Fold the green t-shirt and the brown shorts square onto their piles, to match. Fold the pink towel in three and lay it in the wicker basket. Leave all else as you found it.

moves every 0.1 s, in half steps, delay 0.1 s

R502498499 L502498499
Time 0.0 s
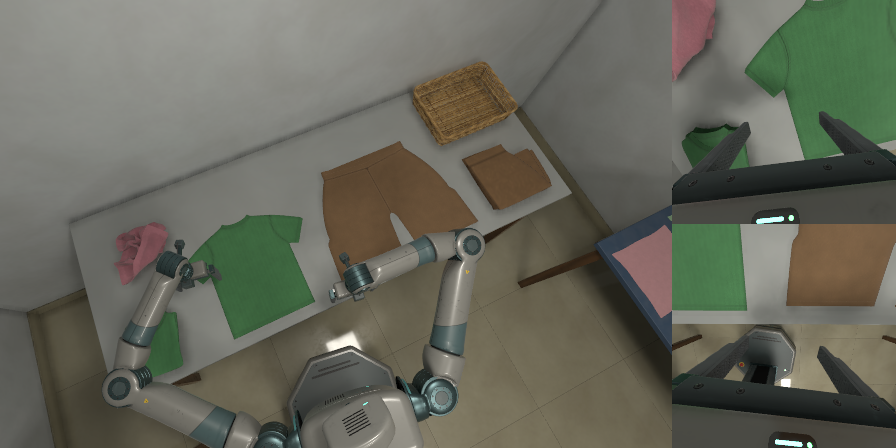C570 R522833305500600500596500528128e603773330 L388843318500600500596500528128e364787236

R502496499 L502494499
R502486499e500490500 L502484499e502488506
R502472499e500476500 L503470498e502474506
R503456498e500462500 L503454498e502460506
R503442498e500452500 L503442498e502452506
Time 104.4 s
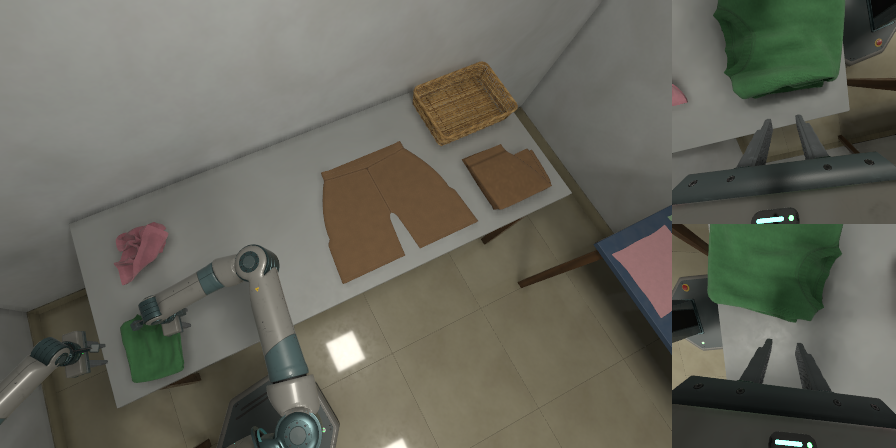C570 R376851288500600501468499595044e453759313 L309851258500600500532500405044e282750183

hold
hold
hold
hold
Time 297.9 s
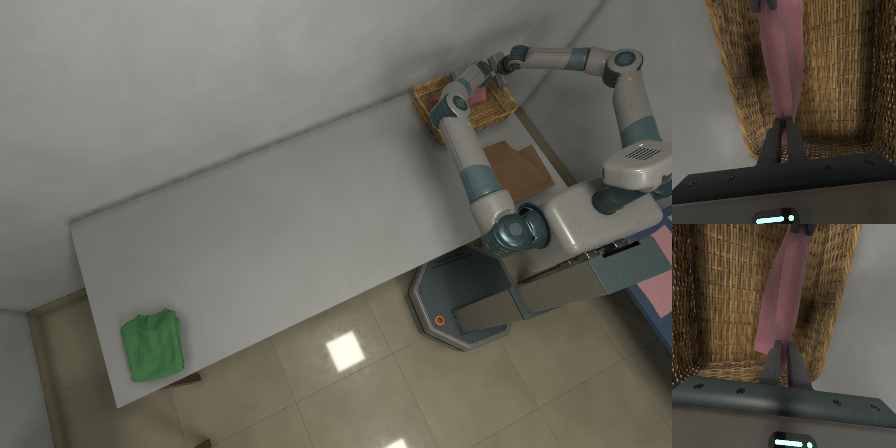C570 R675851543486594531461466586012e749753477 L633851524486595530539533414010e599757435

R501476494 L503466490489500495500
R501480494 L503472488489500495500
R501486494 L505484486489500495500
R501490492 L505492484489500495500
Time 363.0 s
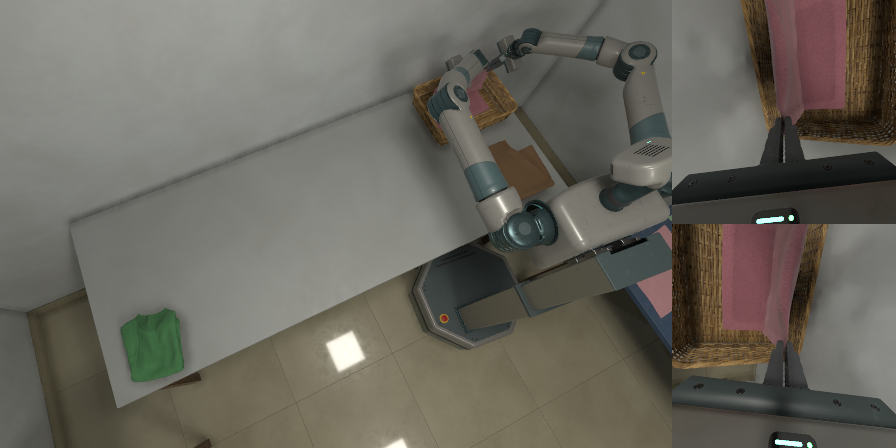C570 R678837551484592535462461584004e755748479 L623837526484592535539539416005e594743433

R496506505504500502500 L495508506
R497500500 L497502500503500500500
hold
hold
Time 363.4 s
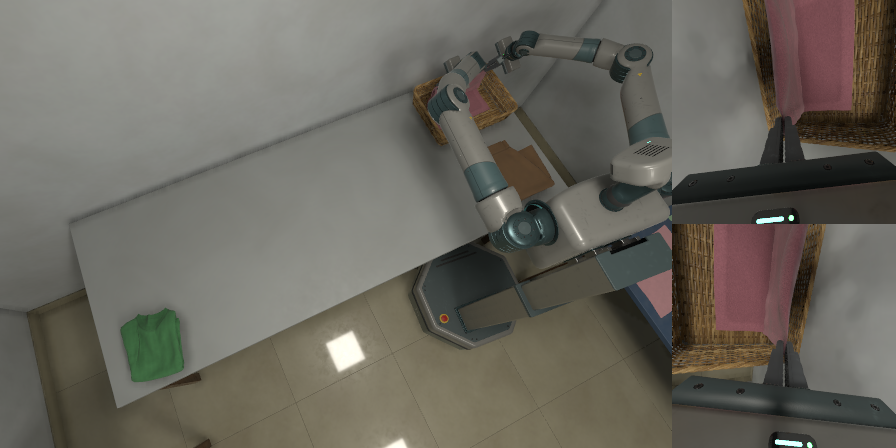C570 R677839553483591537462459583004e755750479 L622839528483591537538541417005e594746433

hold
hold
hold
hold
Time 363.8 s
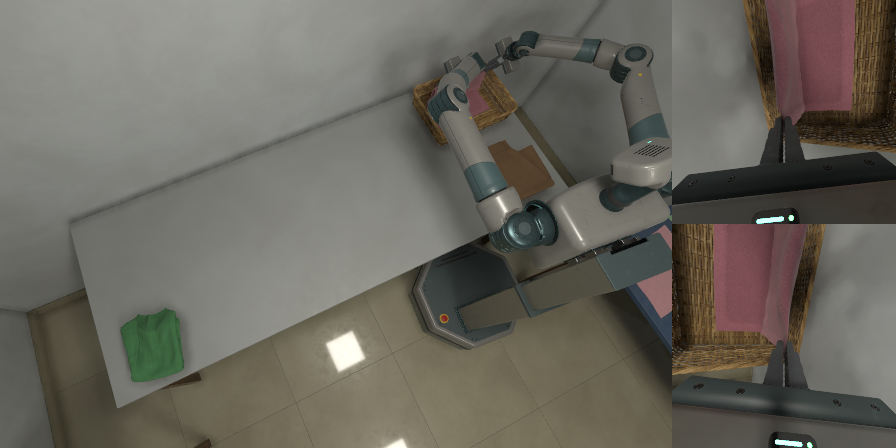C570 R677839553483591537462459583004e755750479 L622839528483591537538541417005e594746433

hold
hold
hold
hold
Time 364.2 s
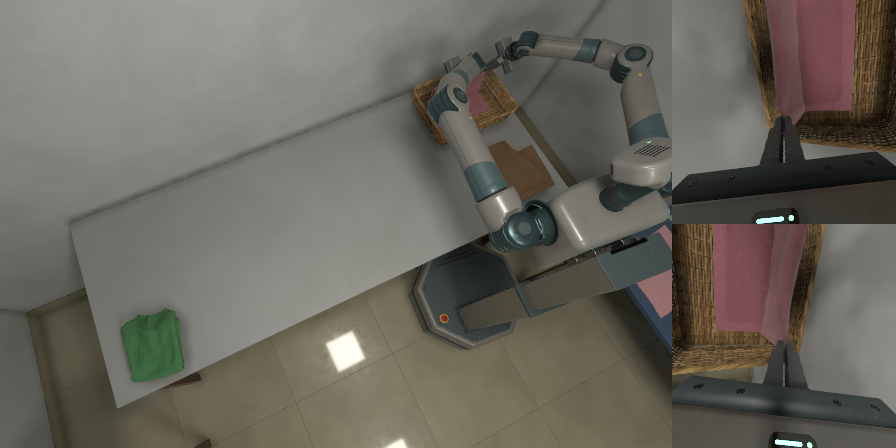C570 R677839553483591537462459583004e755750479 L622839528483591537538541417005e594746433

R492500509503500500500 L492500509501500502500
R486502518 L486502518504500502500
R486508518504500502500 L486508518
R493510510 L492510509
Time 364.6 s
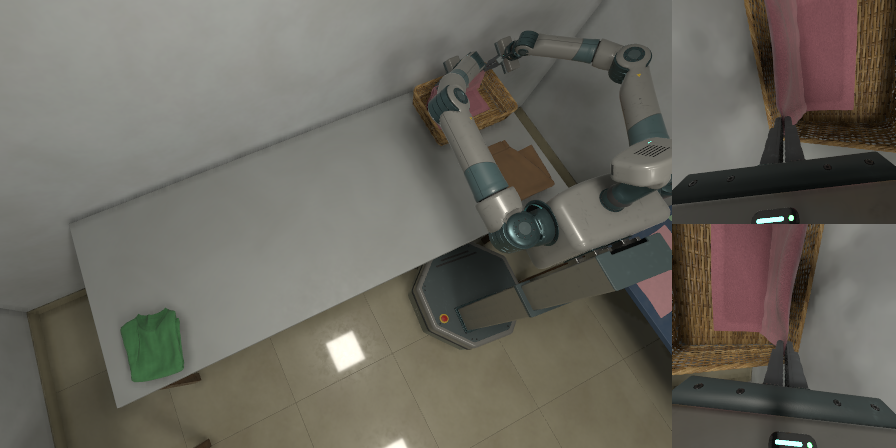C570 R676840555483591538462459583004e752752480 L621840530483591538538541417005e595747434

R498514501e484512502 L497512502e513514508
R500512497 L500512497
R503512490 L503512490
R504512485 L504512485
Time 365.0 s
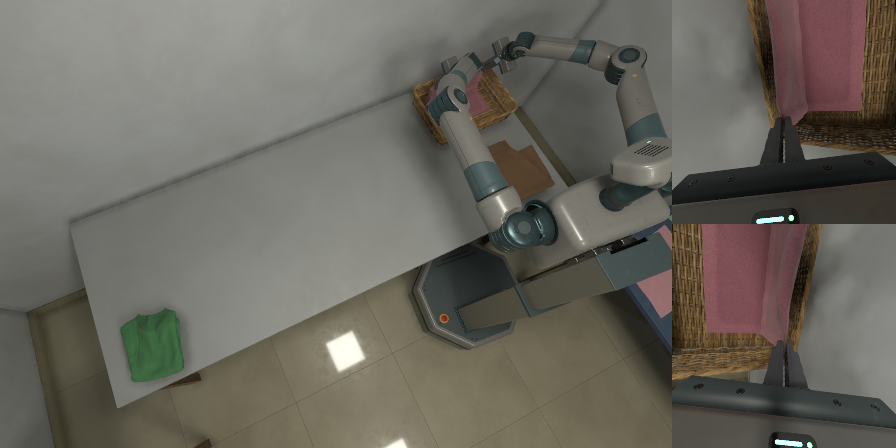C570 R676842556482590539462457582004e751752480 L620842531483591538538542418005e596748434

R506514481 L506512481
R508512477 L507512480
R513516471 L513518471
R517522463500500500500 L517522463
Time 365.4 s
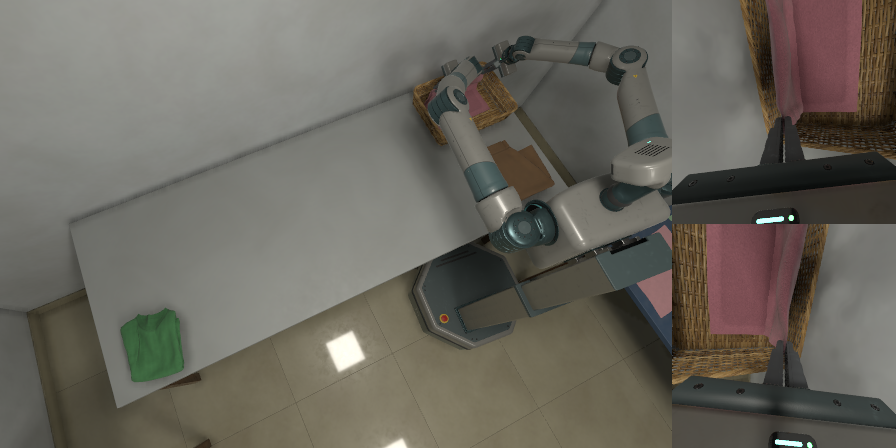C570 R677845553482590539462457582004e754753480 L622845528483591539538542418005e595748434

R518526457 L520528456
R520528453 L520528453
R520532453499500498500 L519532451e497508500
R520536450e516510498 L519536451497500500500e500510500
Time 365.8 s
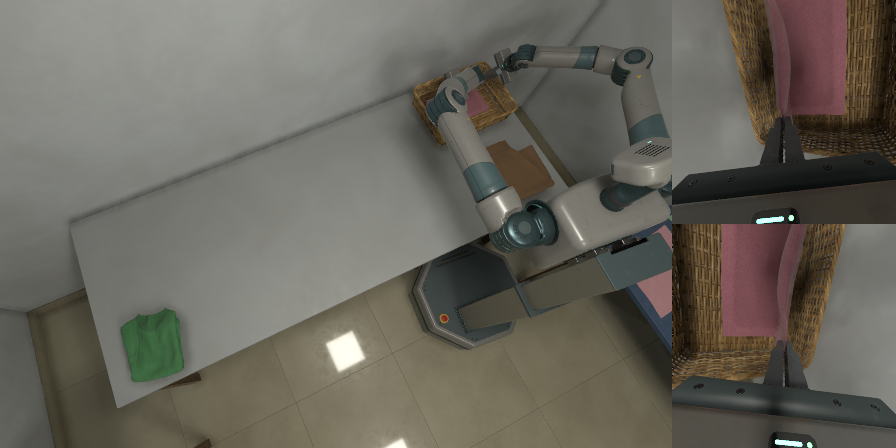C570 R680850547482590539462457582004e759754479 L625850521482591539538543418005e593749433

R520538450497500500500 L520538450
R522536452497500500500 L520538450496500498500
R520540453496500498500 L520540453496500498500e490534497
R517542455496500498500 L517542455496500498500e484548495
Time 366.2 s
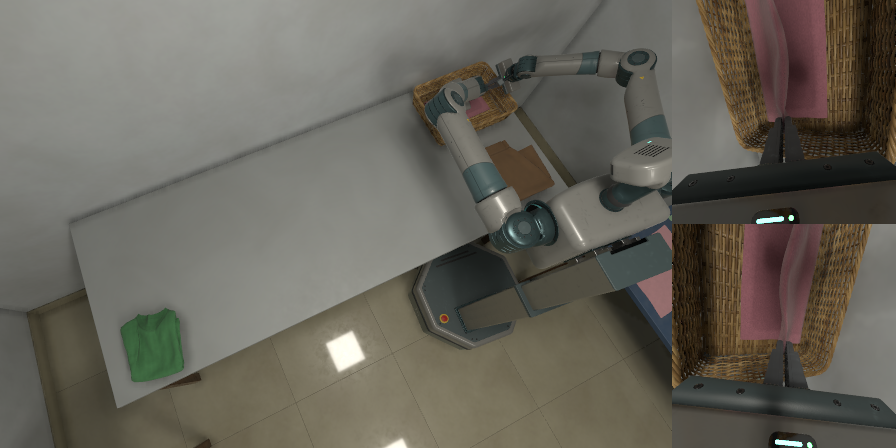C570 R684857539483591537462459583004e763755479 L629857513483591537538541417005e592751433

R516542458495500496500 L516544458496500498500
R518544460493500498500 L516544461496500498500
R516540464 L514540465496500498500
R514536468496500498500 L514536468495500496500
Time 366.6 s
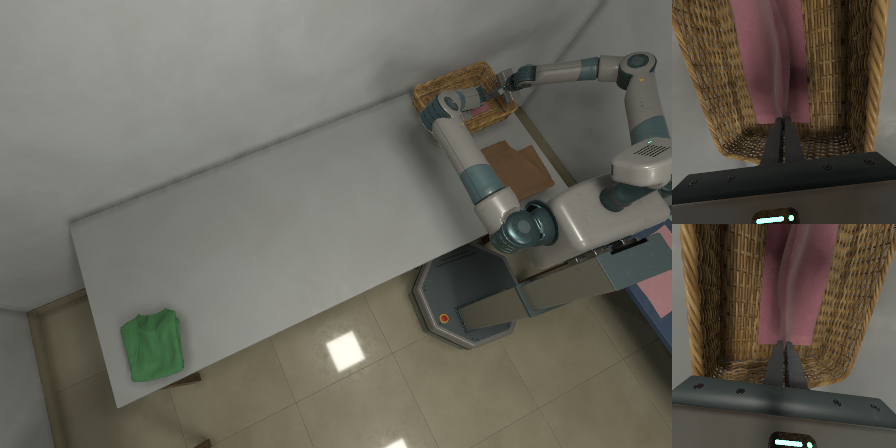C570 R687864532485593534461462584004e765759478 L631864507484592535539538416005e590757432

R510534473496500498500 L510534473495502496500
R509532476495500496500 L509530476495500496500
R505522484 L507522482496500498500
hold
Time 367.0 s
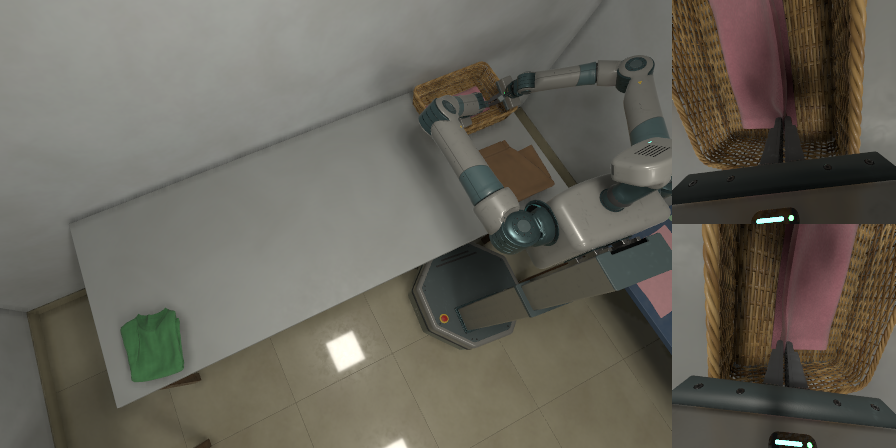C570 R688870528486594532461465585004e765762478 L633870503486594532539535415005e590761432

R501500494
hold
hold
hold
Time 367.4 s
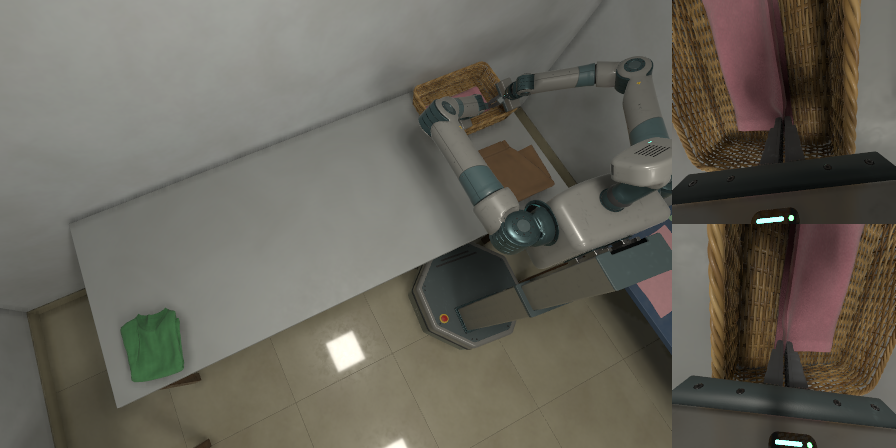C570 R689871527486594532461465585004e765762478 L634871502486594531539534415005e591761432

hold
hold
R500498497 L499498498
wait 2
R500498497497500500510 L500498497500500500510
R501498494497500500520 L501498494497500500520
hold
R501496494499500498504 L501496494496500498504
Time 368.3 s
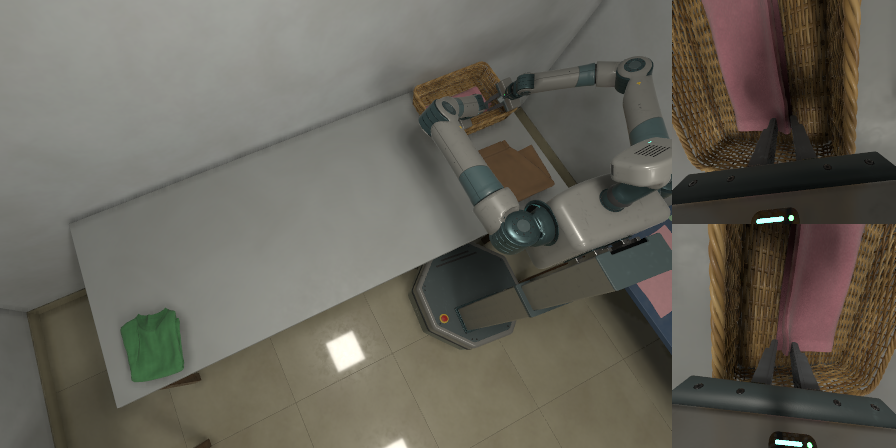C570 R689871527486594530461466586024e765762478 L634871502486594530539533414025e591761432

R502490493496500498500 L502490493496500498500
R503486490493500498504 L503486490495500496504
R502482489492500496500 L502482489493500498500
R503478488492500496500e490484503 L503480488492500496500
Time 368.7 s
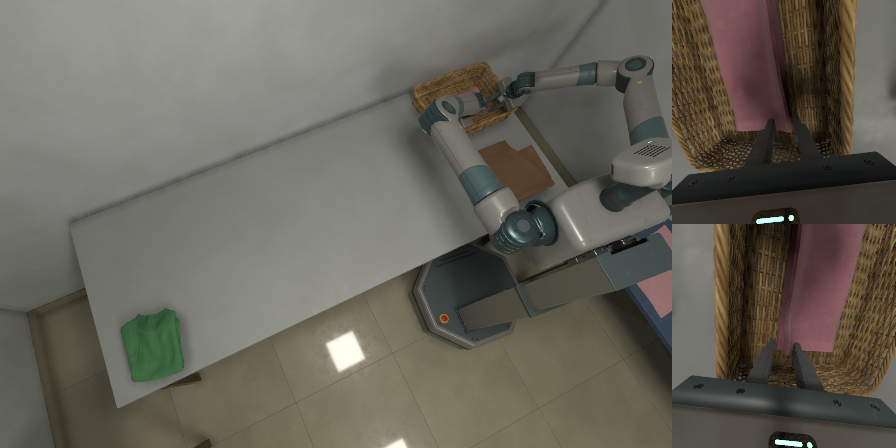C570 R689870526487595528460469586032e765761478 L634870501487595528540531414033e590761432

R503466490492500496500e490476503 L503468490492500496500
R503454490492500496505 L501454492492500496505
R501444492492500496500 L501444492492500496500
R501440492494500495503e497484502 L501440492493500498500e495466496
